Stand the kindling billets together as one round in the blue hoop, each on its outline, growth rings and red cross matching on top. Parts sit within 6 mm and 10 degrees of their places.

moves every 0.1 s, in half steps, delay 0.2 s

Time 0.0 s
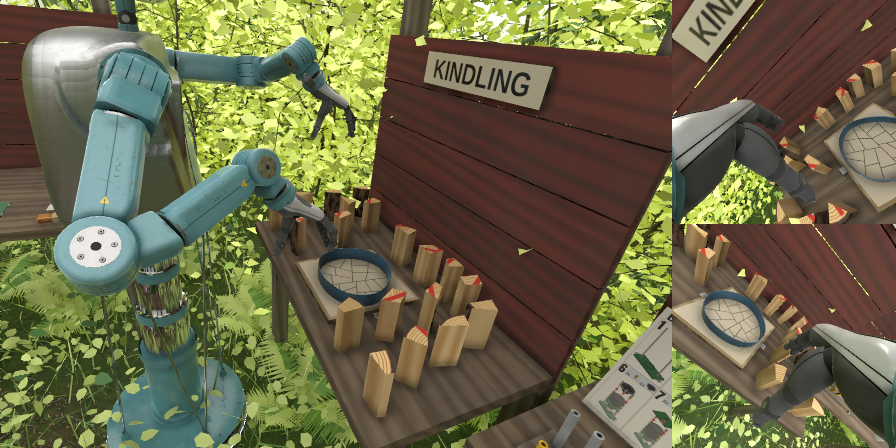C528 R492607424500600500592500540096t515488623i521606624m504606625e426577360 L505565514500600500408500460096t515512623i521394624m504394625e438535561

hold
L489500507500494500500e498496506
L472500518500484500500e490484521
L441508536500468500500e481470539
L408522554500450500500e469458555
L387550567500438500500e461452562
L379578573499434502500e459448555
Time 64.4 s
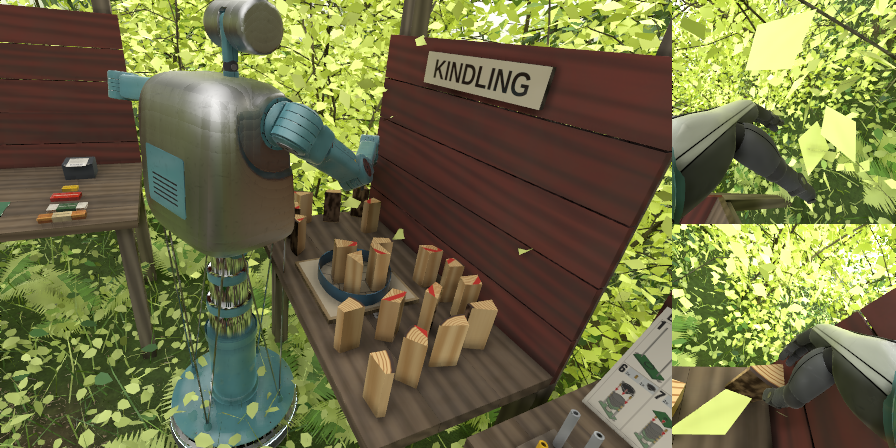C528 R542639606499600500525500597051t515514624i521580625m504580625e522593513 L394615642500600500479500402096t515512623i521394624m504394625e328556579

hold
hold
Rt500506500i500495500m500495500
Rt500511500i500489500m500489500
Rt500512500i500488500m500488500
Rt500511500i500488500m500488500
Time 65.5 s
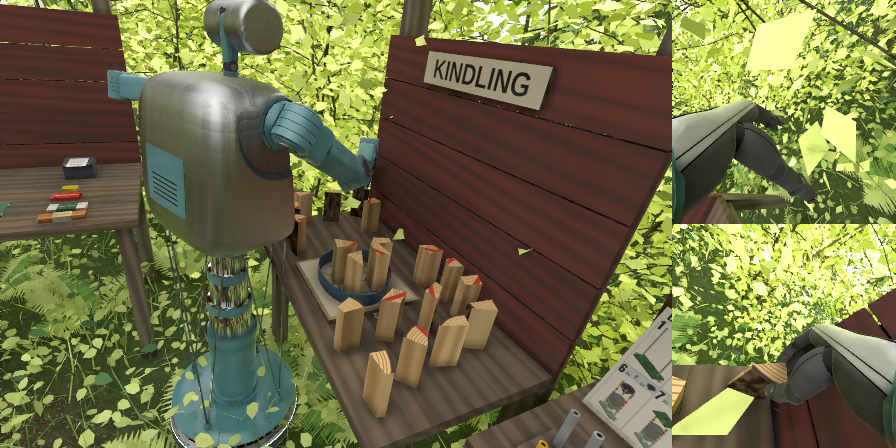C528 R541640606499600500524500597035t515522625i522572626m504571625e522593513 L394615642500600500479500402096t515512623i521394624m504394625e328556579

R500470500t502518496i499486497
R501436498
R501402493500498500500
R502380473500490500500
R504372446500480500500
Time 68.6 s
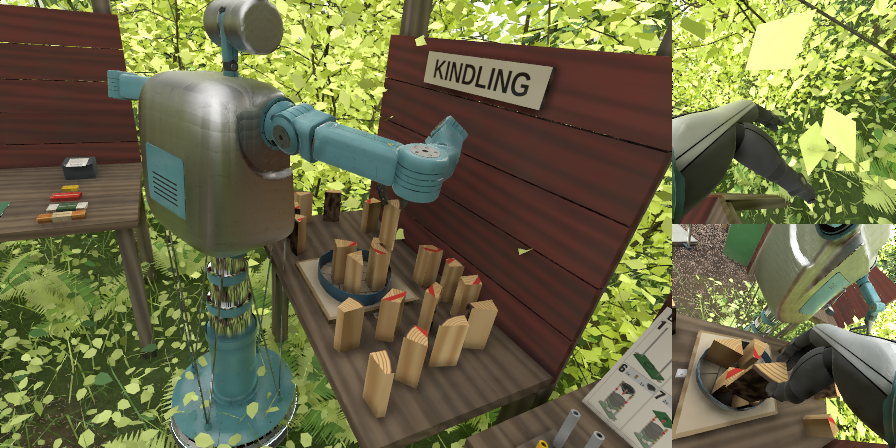C528 R550601484500600500402500522033t515523625i521571626m504570626e546558419 L394615642500600500479500402096t515512623i521394624m504394625e328556579

R504502498498504499500
R507506498497508497500
R507514498
R503524500t502518495m501494498
R500538500
R499550502
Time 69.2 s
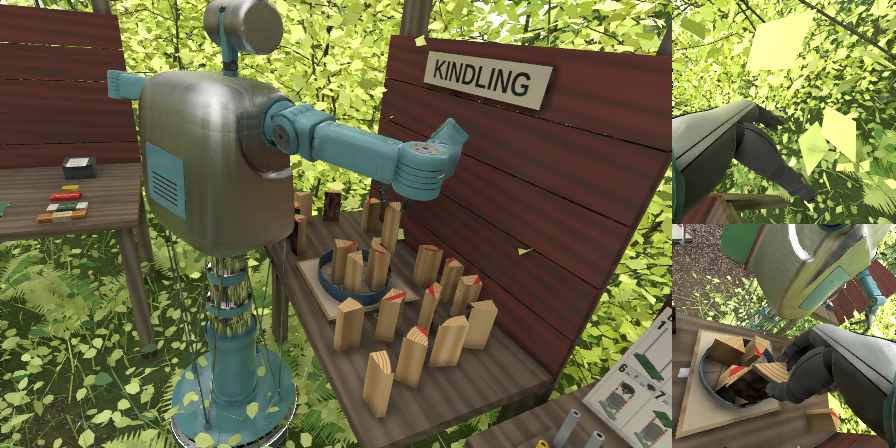C528 R551603484501600499403501525033t515523625i521571626m504570626e546556419 L394615642500600500479500402096t515512623i521394624m504394625e328556579

R497564500
R497576500
R496584502
R497580503
R499562502
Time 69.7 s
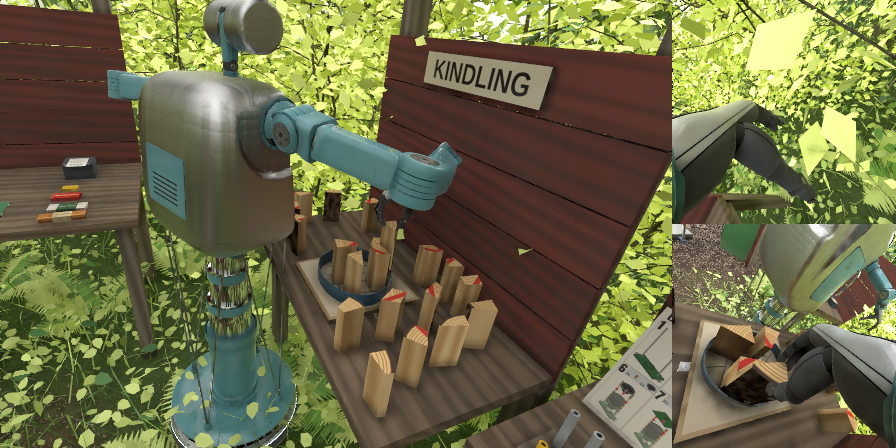C528 R551622484501600499403501525033t515523624i521571626m504570625e545565419 L394615642500600500479500402096t515512623i521394624m504394625e328556579

R500542500
R500524500
R500514500
hold
hold
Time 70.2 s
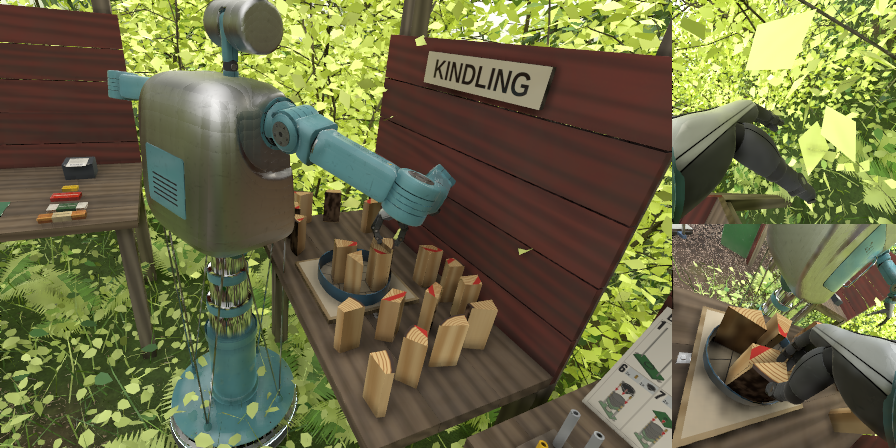C528 R551633484501600499403501525033t515523624i521571626m504570625e544571421 L394615642500600500479500402096t515512623i521394624m504394625e328556579

hold
Rt501509498i499493498m500497499
R500498500t499500500i500499500m500499500
R500496500t500499500i500501500m500501500
Rt500499500i500502500m500502500
R500492500t500499500i500502500m500503500
R500486500t500498500i500503500m500503500
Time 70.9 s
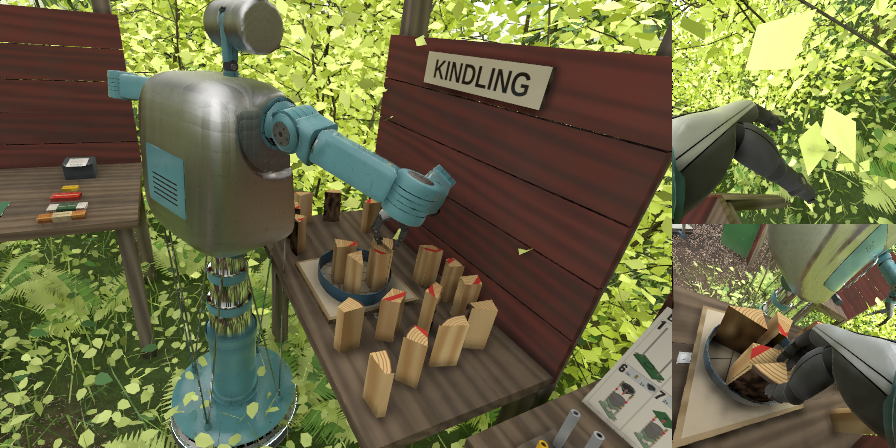C528 R551633484501600499403501525037t515520625i522573626m503571626e544571421 L394615642500600500479500402096t515512623i521394624m504394625e328556579

R500482500t500496500i500504500m500505500
R500484500
R500490500m501503500
hold
hold
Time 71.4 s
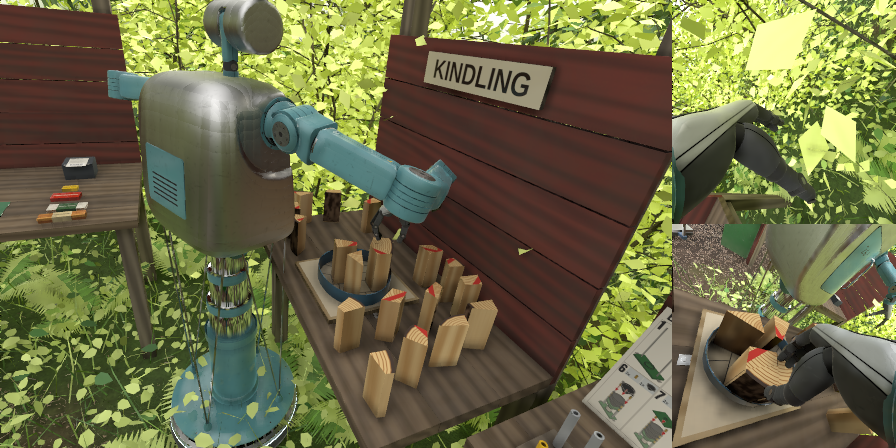C528 R551629484501600499403501525045t515517624i522577626m504577626e545569420 L394615642500600500479500402096t515512623i521394624m504394625e328556579

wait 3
B500500498
B500500496
B499500494
B499500493
B499500491
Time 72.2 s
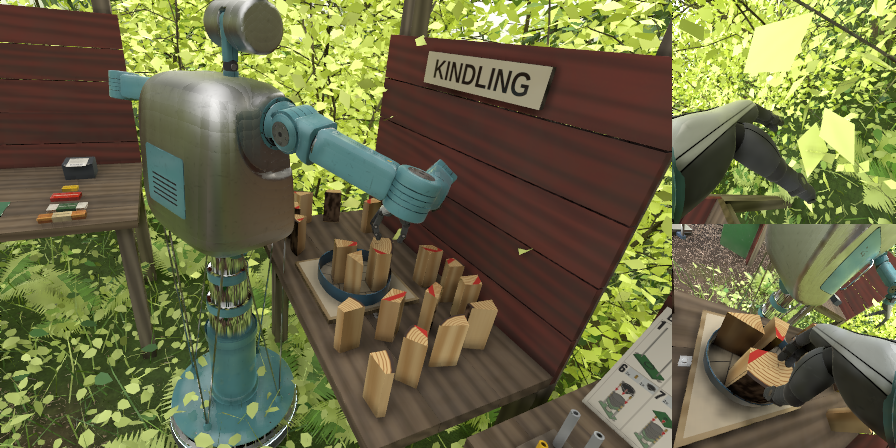C528 R550629483501600499403501526046t515517624i522577626m504577626e544569419 L396615643500600500478500402096t515512623i521394624m504394625e329556580

B499500489
B499500488
B499500487
B499501485
B499501484
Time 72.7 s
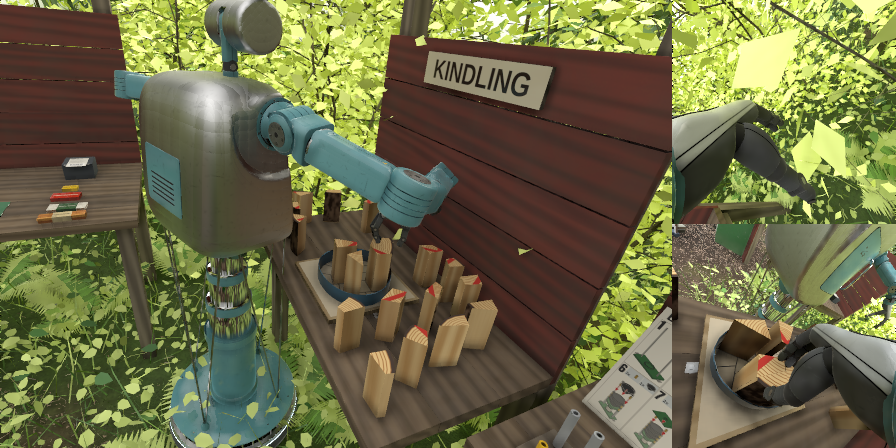C528 R550629478501600499404501529046t515517624i522577626m504577626e541569415 L401615643500600500474500403096t515512623i521394624m504394625e331556583

B498500484
B498500484
B498500483
B499500482
B499500483
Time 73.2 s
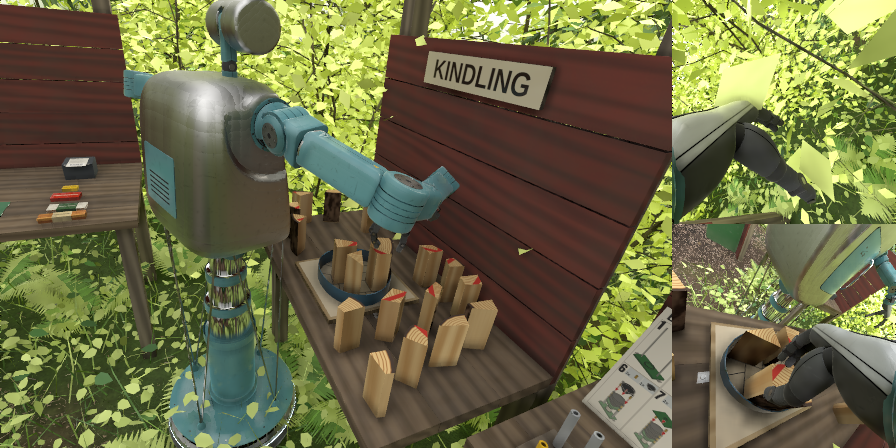C528 R548629469501600499407501536046t515517624i522577626m504577626e534569406 L411615644500600500468500405096t515512623i521394624m504394625e337556589

B498500483
B498500484
B499501485
B499501486
B499500487
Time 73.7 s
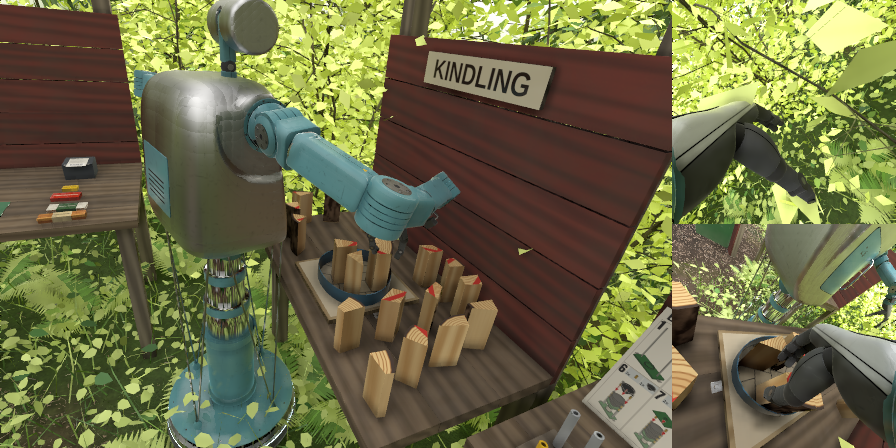C528 R545629461501600499409501542046t515517624i522577626m504577626e528569400 L420615645500600500462500408096t515512623i521394624m504394625e343556595

B499500488
B499500489
B499500491
B499500493
B499500495
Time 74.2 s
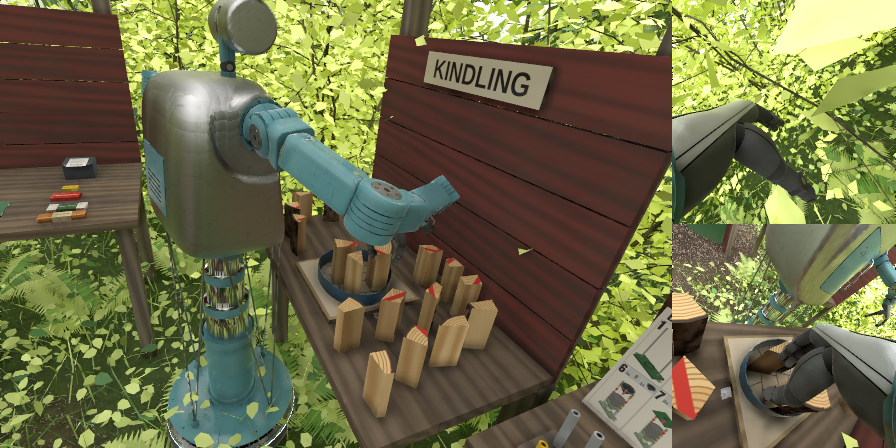C528 R544629456501600499411501545046t515517624i522577626m504577626e524569396 L426615645500600500458500409096t515512623i521394624m504394625e347556598

B500500497
hold
B500500499
B500500498
B499500496
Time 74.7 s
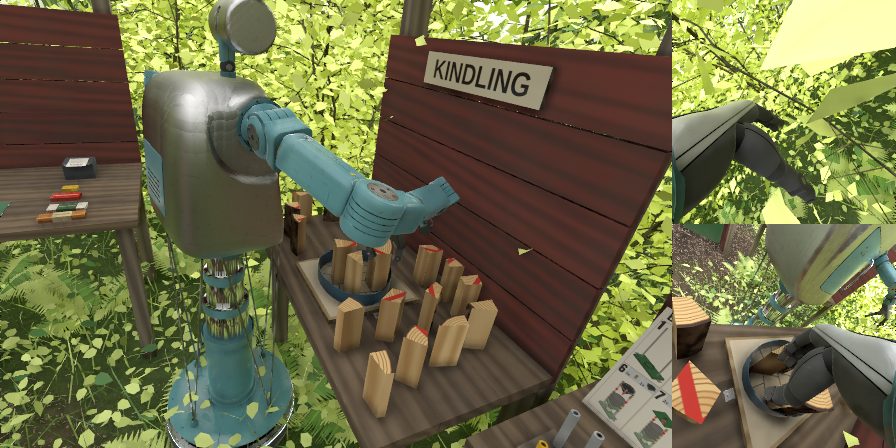C528 R543629455501600499412501547046t515517624i522577626m504577626e522569394 L428615645500600500457500410096t515512623i521394624m504394625e348556599

B499500495
B499500493
B500500493
B500500492
B499500492
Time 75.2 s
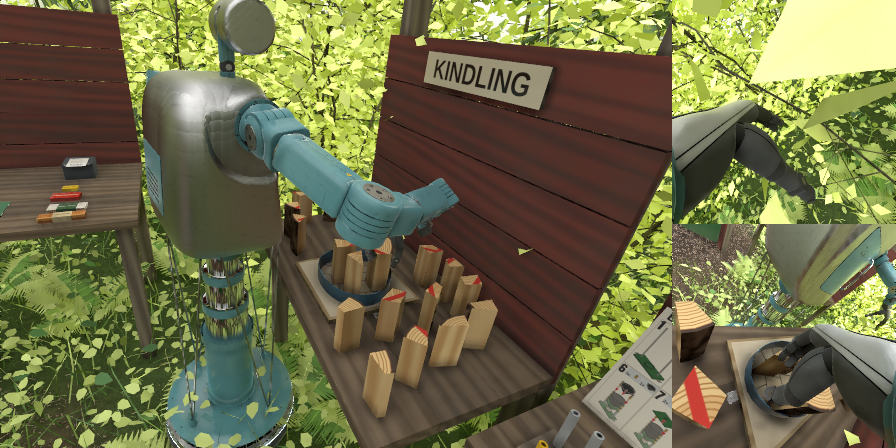C528 R542629452501600499413501548046t515517624i522577626m504577626e520569392 L431615645500600500455500411096t515512623i521394624m504394625e350556600

B499500492
B499500493
B499500494
B500501495
B500501496
